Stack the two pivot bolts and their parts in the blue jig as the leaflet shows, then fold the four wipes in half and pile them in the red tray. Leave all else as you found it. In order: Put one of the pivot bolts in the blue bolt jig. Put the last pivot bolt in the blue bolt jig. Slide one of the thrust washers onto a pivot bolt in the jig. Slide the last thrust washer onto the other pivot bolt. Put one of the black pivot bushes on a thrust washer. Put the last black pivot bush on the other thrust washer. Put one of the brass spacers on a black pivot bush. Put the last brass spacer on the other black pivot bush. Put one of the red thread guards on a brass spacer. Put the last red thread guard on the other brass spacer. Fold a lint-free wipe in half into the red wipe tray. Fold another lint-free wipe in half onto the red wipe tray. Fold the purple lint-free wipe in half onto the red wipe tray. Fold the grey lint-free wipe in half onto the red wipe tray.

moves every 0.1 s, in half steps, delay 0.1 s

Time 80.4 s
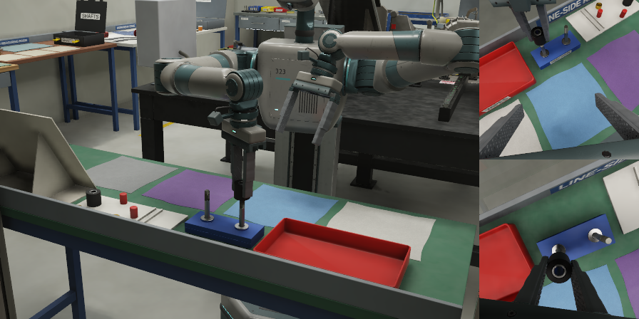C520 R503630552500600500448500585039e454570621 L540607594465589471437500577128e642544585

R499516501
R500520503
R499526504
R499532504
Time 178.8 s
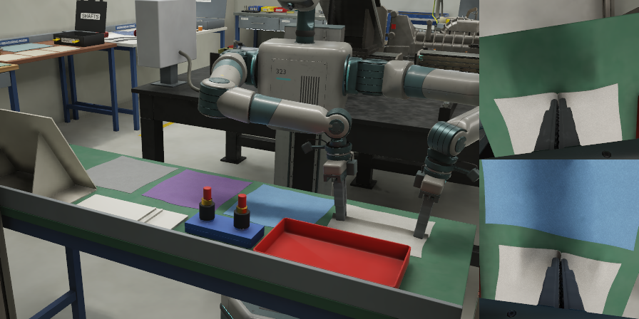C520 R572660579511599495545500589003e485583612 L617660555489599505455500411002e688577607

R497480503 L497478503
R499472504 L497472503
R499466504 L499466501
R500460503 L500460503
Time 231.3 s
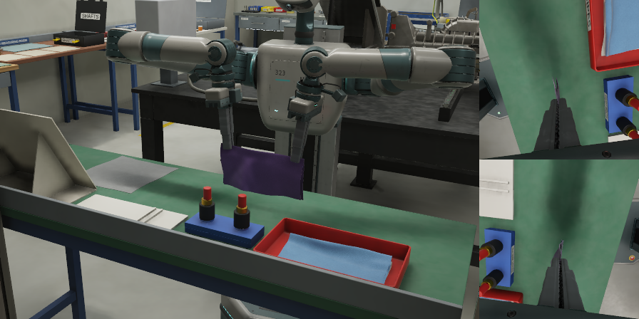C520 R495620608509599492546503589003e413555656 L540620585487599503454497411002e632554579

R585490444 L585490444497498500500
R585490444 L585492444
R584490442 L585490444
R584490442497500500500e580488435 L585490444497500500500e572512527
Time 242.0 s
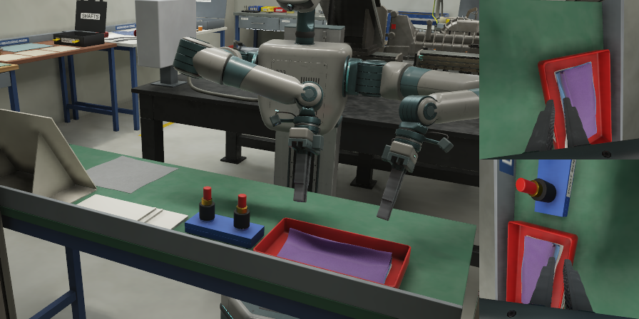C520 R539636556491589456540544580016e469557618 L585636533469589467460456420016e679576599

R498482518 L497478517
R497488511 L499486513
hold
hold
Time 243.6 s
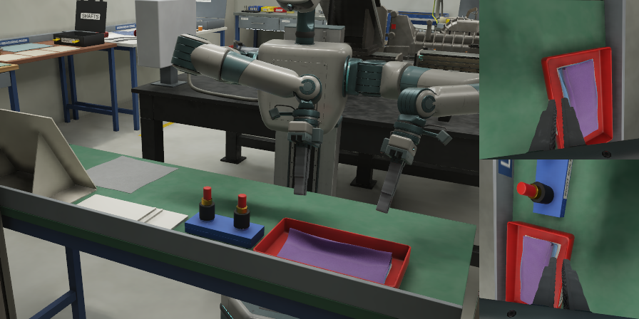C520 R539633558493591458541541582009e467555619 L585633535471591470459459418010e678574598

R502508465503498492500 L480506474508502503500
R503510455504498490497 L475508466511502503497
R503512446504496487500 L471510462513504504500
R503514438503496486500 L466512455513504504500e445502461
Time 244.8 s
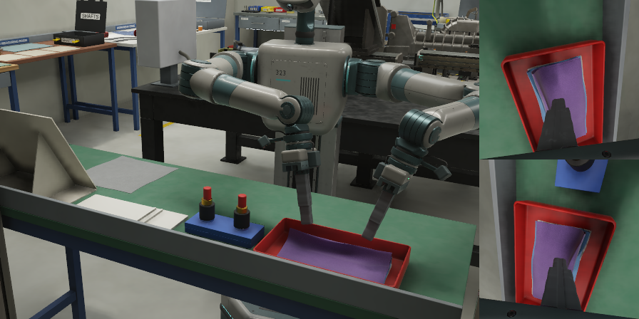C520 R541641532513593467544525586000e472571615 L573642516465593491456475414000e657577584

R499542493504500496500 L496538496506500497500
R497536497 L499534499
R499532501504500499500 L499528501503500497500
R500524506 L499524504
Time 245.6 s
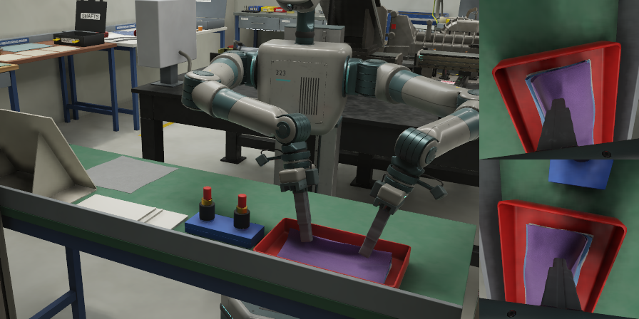C520 R542651531515594470544520587000e474578614 L572651516466594495456479413000e653582582

R511504528 L511502528
R511504528 L511504528
R511506526 L511504526
R510506524 L510506524
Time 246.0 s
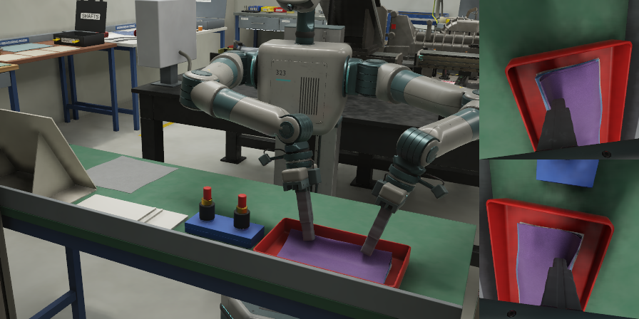C520 R544652535515594470544521587000e472578614 L574652520466594495456479413000e656582584

R508508520 L510508521
R507510518 L508510517
R506512514 L506512514
R504512513 L503512511
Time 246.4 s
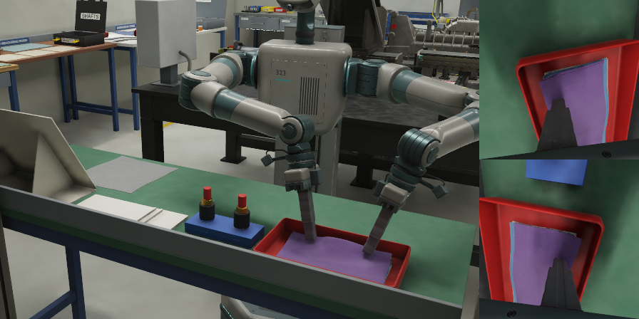C520 R545654538515594470544521587000e472579615 L576654523466594495456479413000e660583586

R501510510 L501510510
L501506507
R499502504
hold
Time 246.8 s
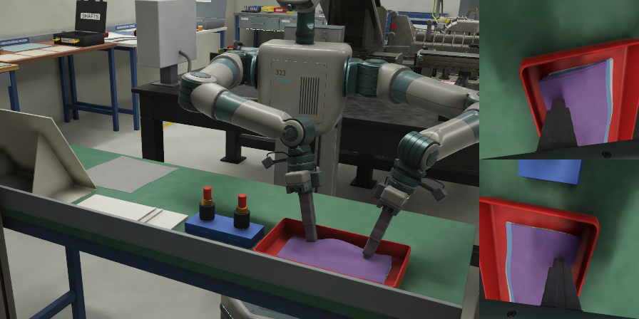C520 R546656539515594470544520587000e471580615 L576656524466594495456480413000e660584586

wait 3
R500494503 L499494501
R500490503 L497490503
R500482503 L499484504
R499476504e503498500 L499478504e496488499
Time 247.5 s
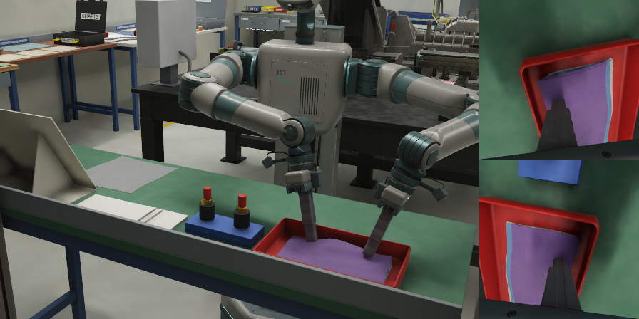C520 R546655539515594470544520587000e471580615 L576655524466594495456480413000e660584586

R500470506e503480500 L501472504e499484496
R499464507 L500466506
R500458511 L503462509
R498454518 L503456514
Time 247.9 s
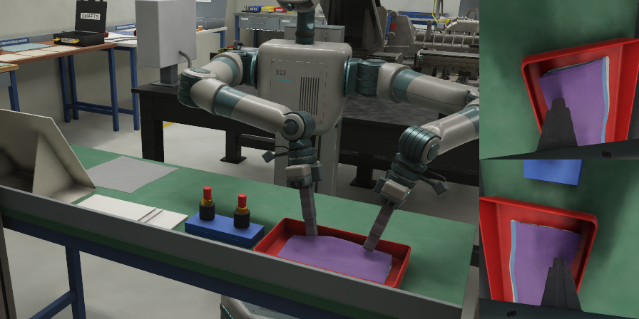C520 R546651540515594470544521587000e471577615 L576651524466594495456479413000e661582586

R494454531501500501500 L506454523500500497500
R488456545504500504500 L507454533499498496500
R486458559506502506500 L510456544499498493500
R484460569507502507500 L514458551499498490500
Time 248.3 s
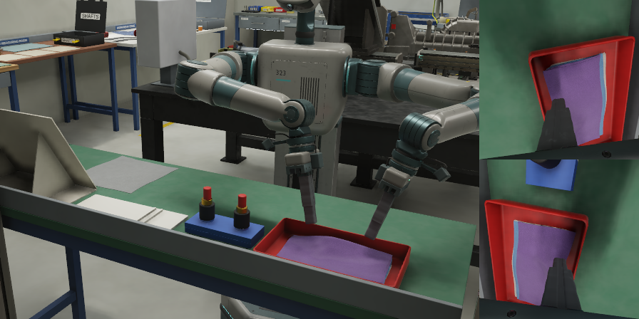C520 R545644544514595471544520587000e469572616 L577645527468594494456480413000e663578587

R483462573507502507500 L515460555499498490500
R484464572507502507500 L515462558499498490500
R484468566507502507500 L514464554499500490500
R486470559506502506500 L514468548499500490500
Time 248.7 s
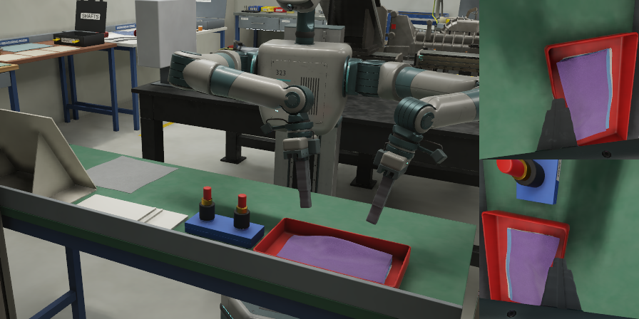C520 R543639555510596474545519587000e465565618 L580639535472596493456481412000e667575590

R487474552506500506500 L511472542
R488476545504500504500 L508476537500498494500
R490480538504500504500 L505480531500498494500
R491484531 L506482525
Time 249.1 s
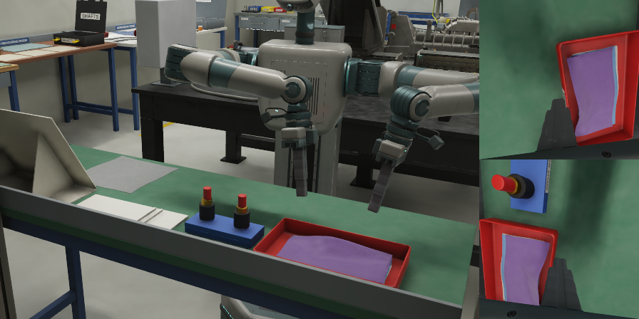C520 R541635562508597476545518588000e462561619 L582635542476597492456482412000e670572592

R494488525 L504486521
R496490518 L503490514500500497500
R497494514501500501500 L501492510
hold
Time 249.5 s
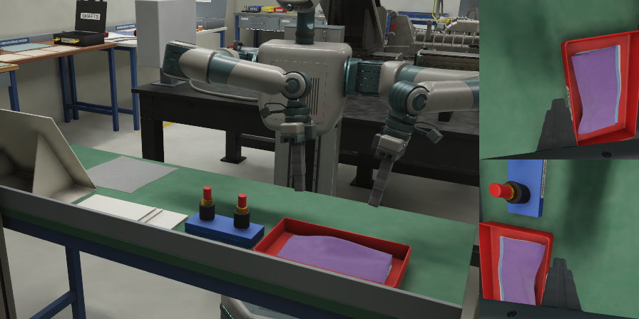C520 R540633566507597477544518588000e460559620 L582633544478597492456483412000e671571593

hold
L499498504
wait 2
R496498504 L496498501
R493498507501500499500 L492500497
R486498511 L486502494e485494490
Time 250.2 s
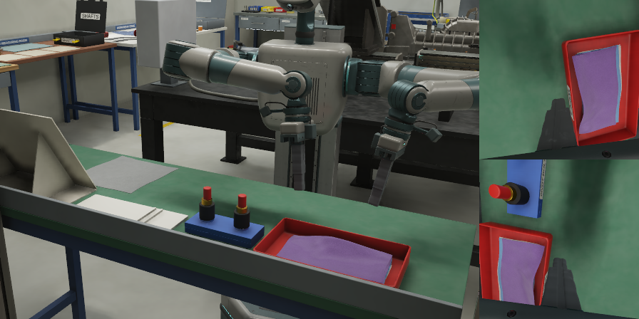C520 R540633566506597477544518588000e461559620 L582633545478597492456483412000e670571593

R480498517 L480502491499500499500
R474498522503502500500 L473504487
R469498528 L466504483496500499500
R463498534503500500500 L459506479
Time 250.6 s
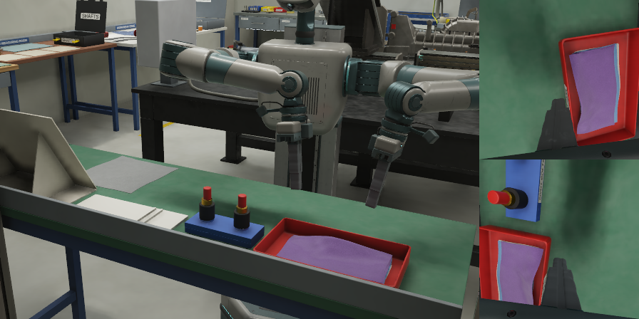C520 R538633568506597478545517588000e458559621 L580634543479597492455483412000e668570591

R459500538504500499500 L453508476496500499500
R450500544504500499500 L446510474496498499500
R446502548507500499500 L441510471494498497500
R442502552 L437512467494498497500
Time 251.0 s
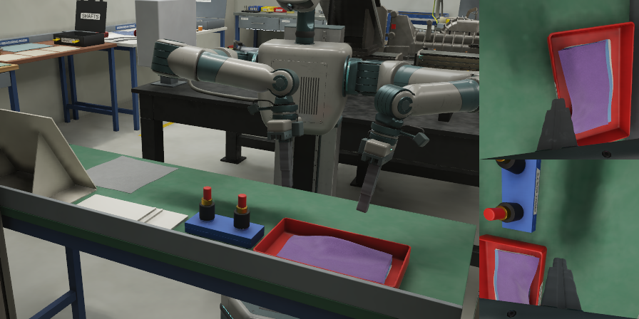C520 R532633573507598480545515588000e451558624 L573635539479597490455482412000e662570587

R440502556507500499500 L434512464494500497500
R440502559 L435516463494500497500
R442502560507500499500e443500536 L437518464494500497500
R445502558 L446524469496498496500
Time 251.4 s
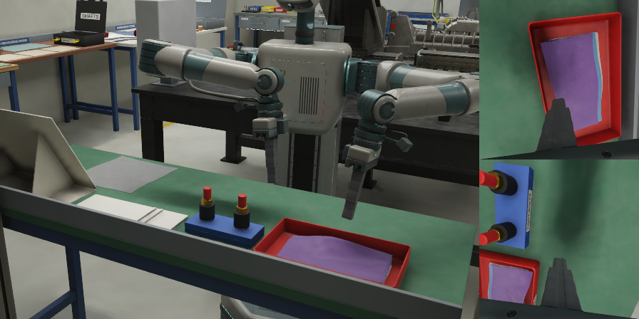C520 R523634581507598483545512588000e441559629 L564637534481597488456481413000e651571582

R447502555506500500500 L455530474
R453504549506500500500 L469536480
R457504545 L479540484500500497500
R463502539506500500500 L489540489501500499500
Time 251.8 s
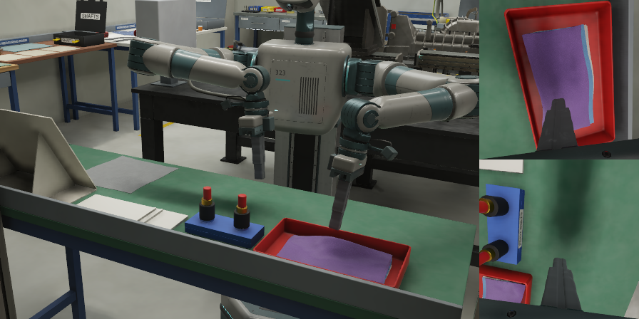C520 R514634589508599485545510589000e433559635 L556642529483598487456481412000e642573579

R469502534 L492536491
R474500528 L494530494501500499500
R480500523 L496524496
R483500520 L497520497
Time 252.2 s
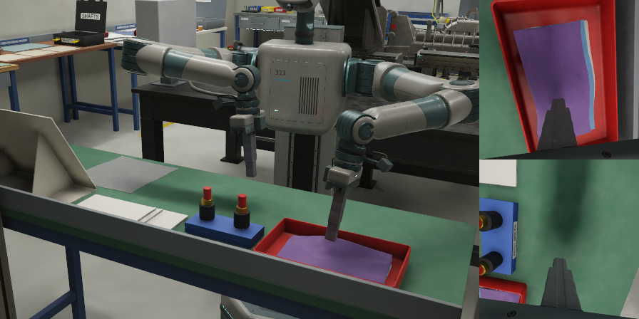C520 R509635595508599488545508589000e428559639 L554648527484598488456482412000e639576578

R486500517503502500500 L499518499
R490500513 L500516503500500500500
L504514510e500504500
R499500504500500500500 L507512516
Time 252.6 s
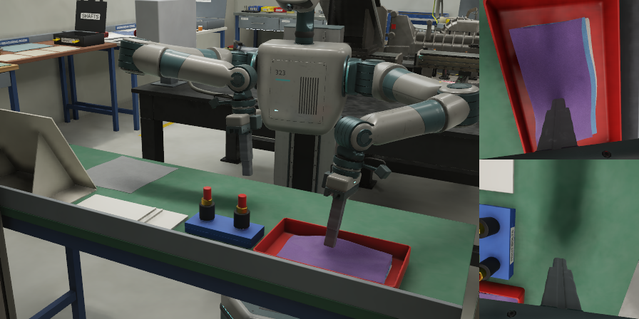C520 R507635597508599488546507589000e425559641 L554652526484598488455482412000e638577577

L510510521
R500498503 L511510523
L511510526
L511510523
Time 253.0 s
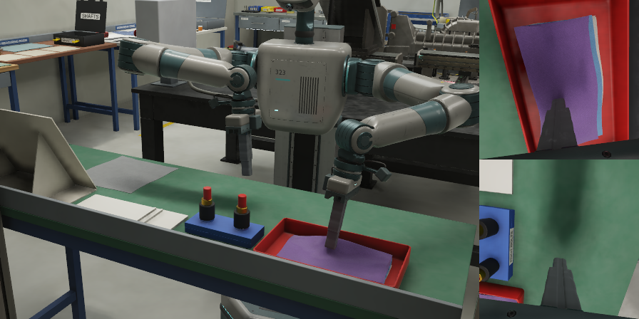C520 R507635597508599489546507589000e425559641 L555654529484598488456482412000e640578578

L510510524
L510508521
L508508520
L508506517
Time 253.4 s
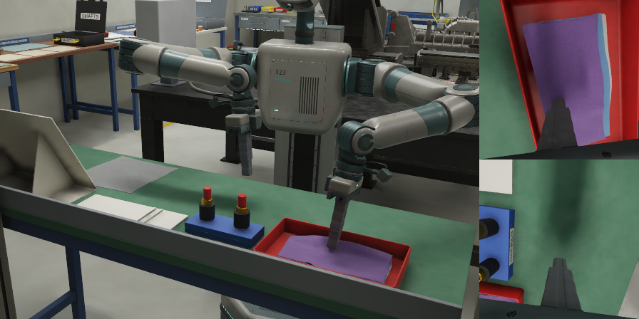C520 R507635597508599489545507589000e425559642 L557656532484598488455482412000e643578579

L507506516
L504502513
L504500510
L503498509
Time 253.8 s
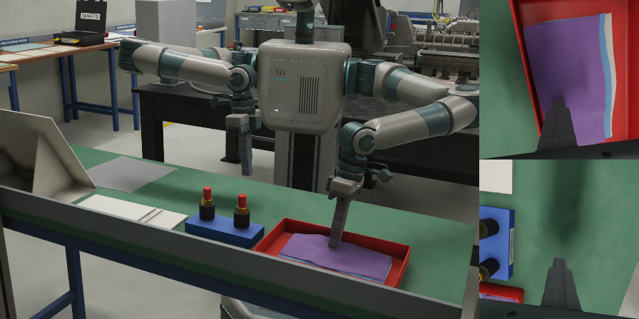C520 R507635597508599489545507589000e425559642 L558657534484598488456482412000e645579579

hold
hold
hold
hold
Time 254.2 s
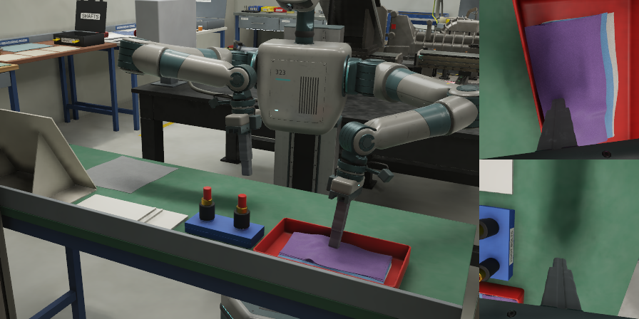C520 R507635597508599489545507589000e425559642 L559657535484598488455482412000e645579579

hold
L499498501
L497498497
L496498496
L494498491
L494498491
L493498490
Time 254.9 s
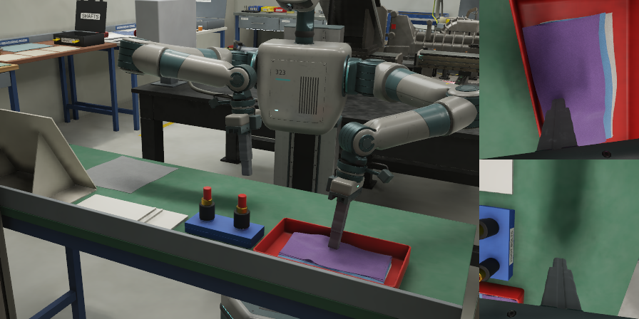C520 R507635597508599489545507589000e425559642 L558657534484598488456482412000e645579579

L493498490
L494498491500500500500
L494498494
L496496496
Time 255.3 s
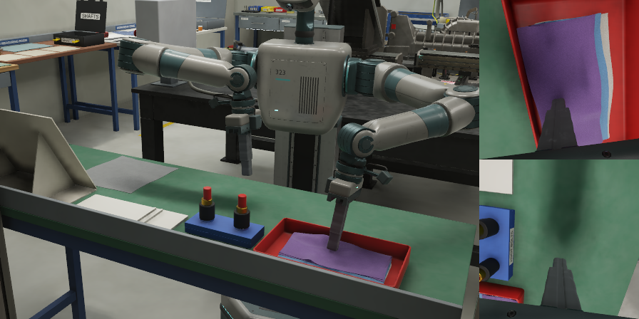C520 R507635597508599489545507589000e425559642 L557657532484598488455483412000e643579579

L497496497
hold
hold
hold
R497498503 L500494503
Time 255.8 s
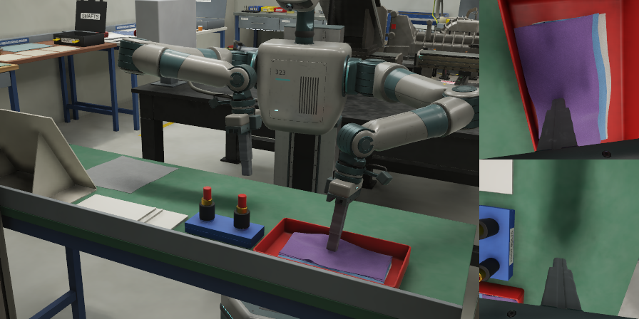C520 R507635597508599489545507589000e425559642 L557657531484598489455483412000e642579578

R494498506 L500490503
R491498508 L500482503
R489498511 L500474503
R486498514 L500466503
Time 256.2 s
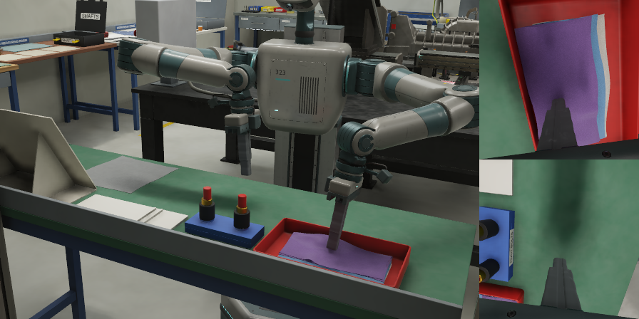C520 R506635598508599489546507589000e425559642 L557655531484598488455483412000e642579578

R480500517 L500458503
R476500521 L500450506
R470500524 L500444511
R466500528 L498444524501500499500
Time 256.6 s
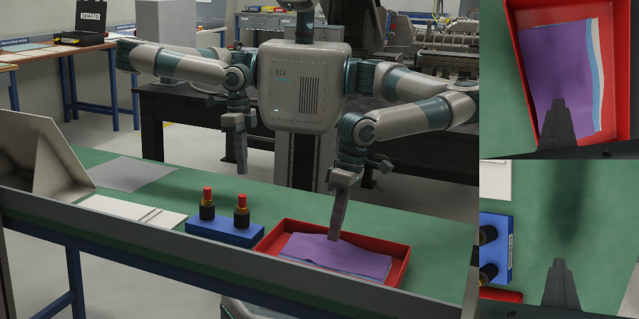C520 R503635600508599488546507589000e422560644 L557649532484598488455482412000e643576579

R462500532 L496448538503500500500e504468504
R457500537501500499500e464502541 L494456559506500500500e504472504
R453500541 L492466581507500499500
R450500544504500499500 L490472600509500497500
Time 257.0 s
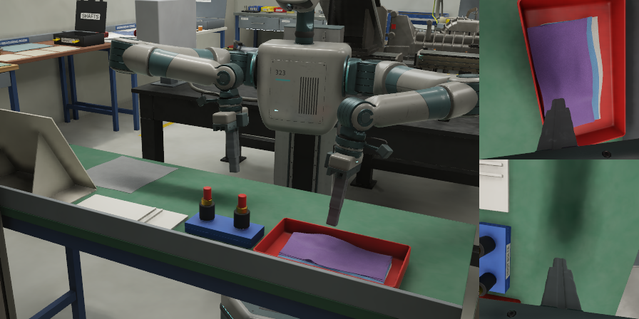C520 R497636605508599489546506589000e417561650 L556642537484598490455484412000e644571579

R447502546 L488476613510500499500
R446504548504500499500 L487478620510500499500
R443504548 L485480622510502499500
R443504548 L478482620510502499500
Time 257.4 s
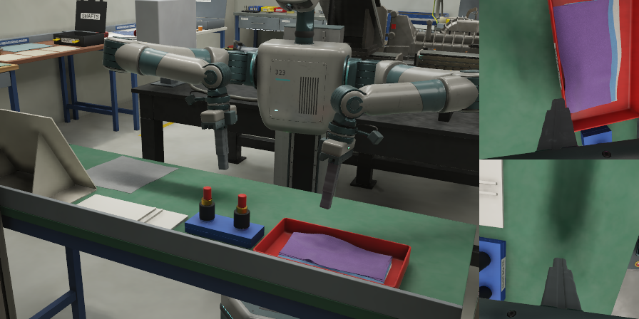C520 R489636611509599490546505589000e410561658 L554638554485599494456488411000e646569580

R442506546503500500500 L470486614510502499500e475484494
R442508546 L453492606510500499500
R442510546503502500500e461512569 L437500596
R442510546e463514570 L422506586506502497500
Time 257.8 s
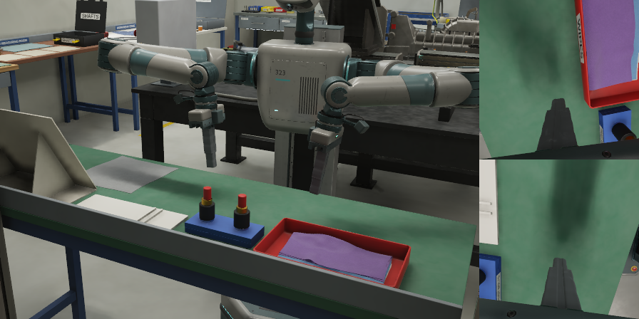C520 R480637618509599491546504589000e403564669 L549636571486599499455492411000e644566580

R442510544501502499500e466512573 L412510579
R442512544 L406514576504502499500
R440512542 L405514574503502500500
R442512544503502500500 L403514573503502500500
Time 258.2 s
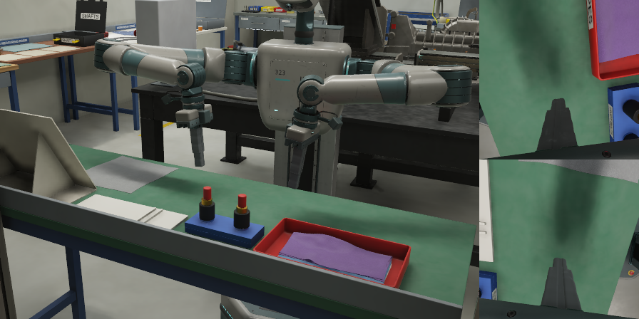C520 R470639625510599492546503589000e397566680 L535638583487599501454495411000e631565576

R442512544 L403512573503502500500
R442512544 L405514574503502500500e387504494
R442512544 L405514574503502500500e384502499
R442512544501502499500 L405514574503502500500
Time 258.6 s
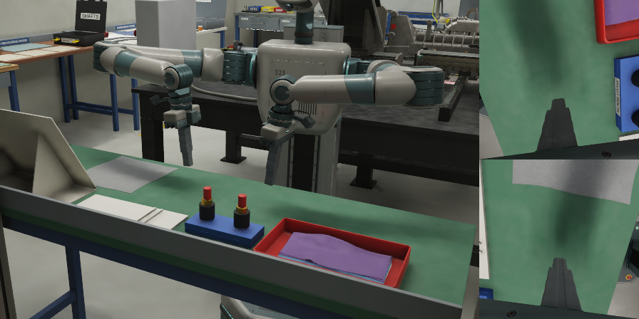C520 R461642631510599493547502588000e393569693 L520640594488599502453496412000e613566574

R443510542 L405514572
R445510541 L408514572503502500500
R446510539501502501500 L412514567
R450510538501502501500 L418512565
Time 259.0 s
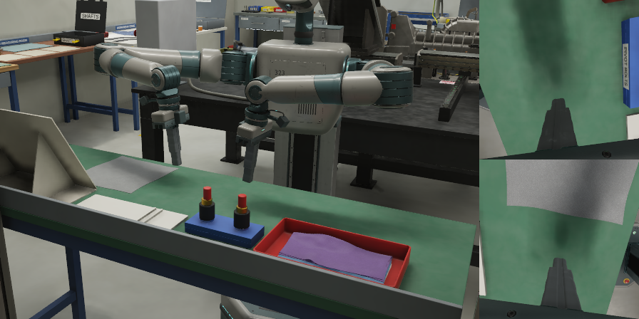C520 R452644638511599493548501588000e390572706 L505643605489599504452498412000e595566575

R455508534 L425510558503502500500
R460508531 L432508553
R464506527 L440508548
R469506525 L447508541
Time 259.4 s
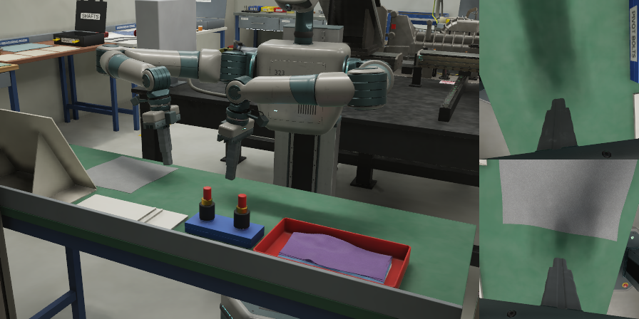C520 R444645643511599493548501588000e389575716 L493645614489599505452499412000e580568578

R473504521 L455506537
R479502518501502499500 L462504529
R483502514 L469502525
R489502511 L479502518
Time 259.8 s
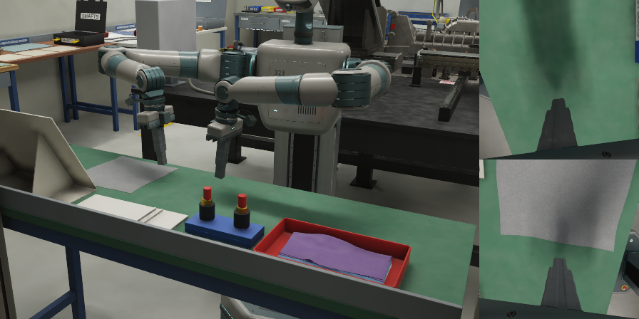C520 R440646646511599494549500587000e389577722 L486646620489599505451500413000e571569581

R491500508501500501500 L486500514
R496500507 L490500510
R497498506 L491500508
R499498504
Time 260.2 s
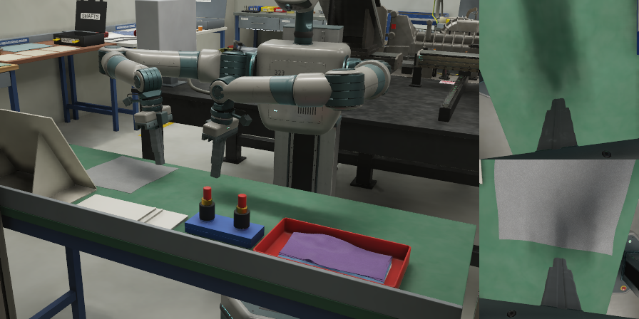C520 R438647647511599494549500587000e389577724 L483646622489599505451499413000e567570583

L499500504501500499500
hold
R501498501
hold
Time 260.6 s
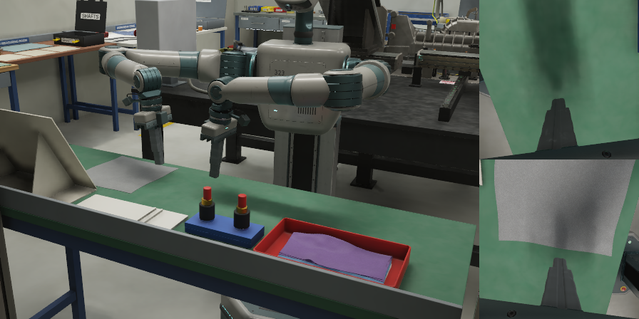C520 R438647647511599494549500587000e389577725 L482647622490599506451500413000e566570583

hold
hold
hold
R506498500 L506498500
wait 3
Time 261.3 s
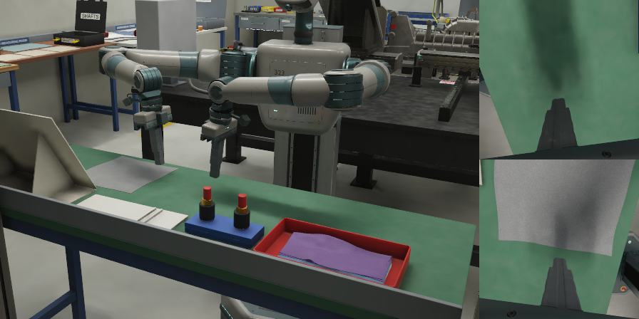C520 R438647647511599494549500587000e389577725 L482647622490599506451500413000e566570583

hold
hold
B499494500
B498483500
B496470500
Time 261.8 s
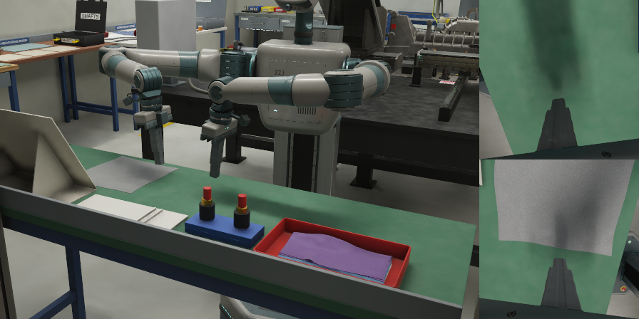C520 R438646648510599495549500587000e389577725 L482647622489599506451500413000e566570583

B494458499
B492449499
B492443500
B491440500
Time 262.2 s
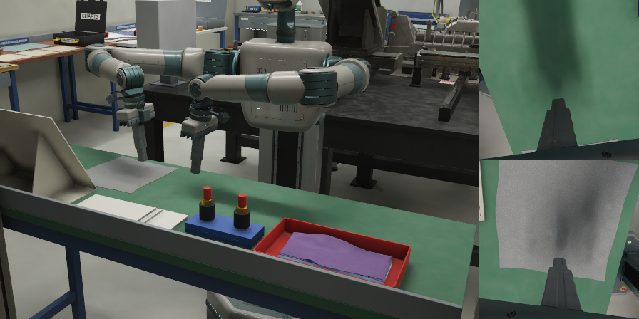C520 R420647656511599494549500587000e374577733 L465647631490599506451500413000e551570591

B491439499
B492441499
B493446499
B493453500
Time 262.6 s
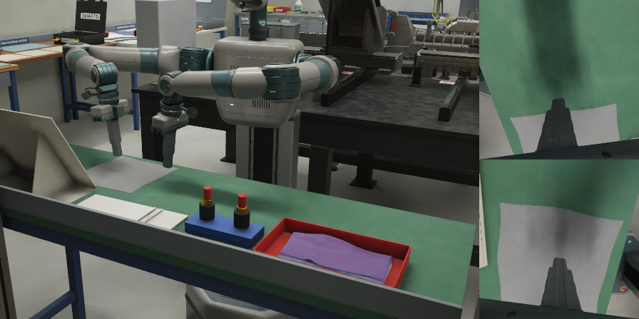C520 R398647668511599494549500587000e352577744 L442647643490599506451500413000e529570602

B495463500
B497474500
B498487499
hold
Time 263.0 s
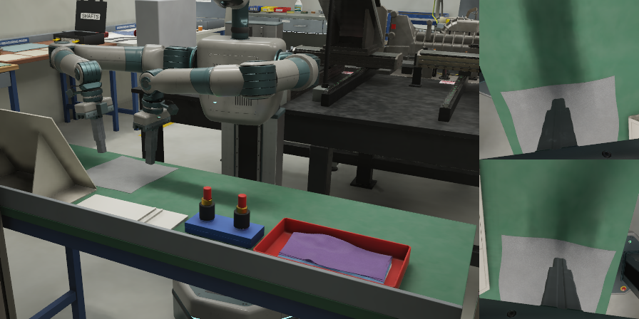C520 R385647674511599494549500587000e337577751 L429647649490599506451500413000e514570609

L506498500
hold
hold
hold
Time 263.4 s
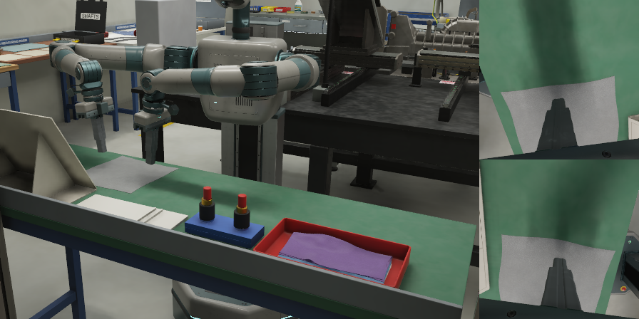C520 R386647674511599494549500587000e336577752 L430647649490599506451500413000e513570610

hold
hold
hold
R503504500500500500540 L503504500500500500540
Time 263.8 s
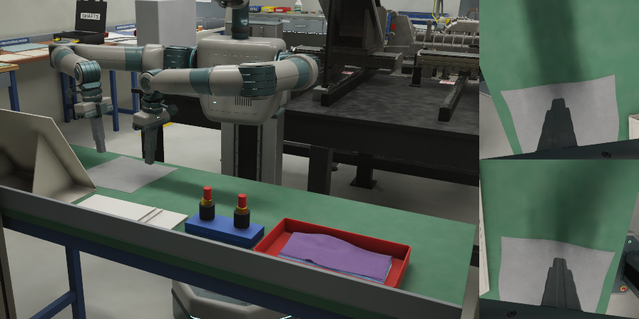C520 R385647675511599494549500587000e336577752 L429647649490599506451500413000e513570610

R500512500500500500540 L501512501500500500540
R500522500500500500532 L501522501500500500535
R500528500 L501530501
R501534499 L503536500
